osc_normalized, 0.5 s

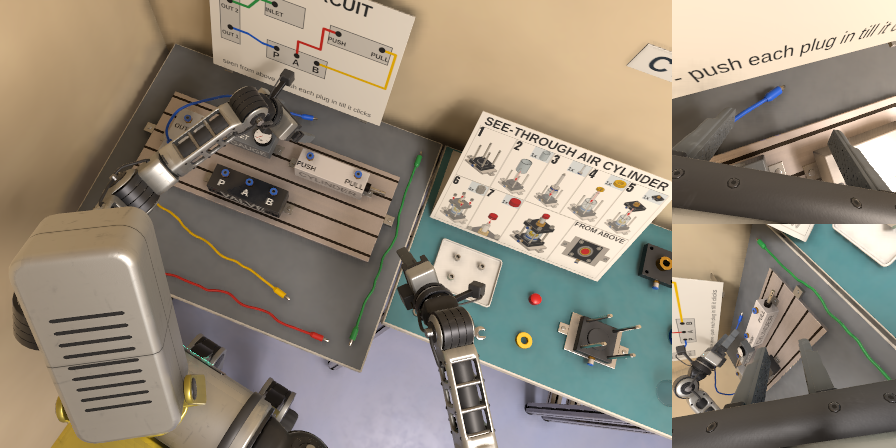R 459 -219 194, 50 51 -70, -33 -63 -70, 33. L 652 163 85, 49 -18 -85, -34 -94 0, 104. Base. Camera 151 -169 1182, 29 10 -95, 51 -86 6

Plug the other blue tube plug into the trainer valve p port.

[0.000, 0.000, 0.000, 0.000, 0.000, 0.000, 0.40, 0.052, 0.007, -0.086, -0.008, -0.009, -0.006, -0.99, 0.000, 0.000, 0.000]
